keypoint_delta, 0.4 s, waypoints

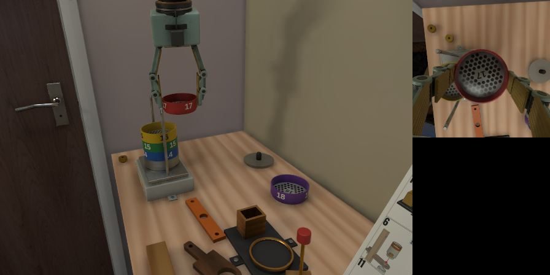R -85 223 834, -3 98 18, 99 0 16, 101. Camera 1273, -1 39 92, 100 3 0

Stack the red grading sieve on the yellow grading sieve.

R448519463504500492494501495
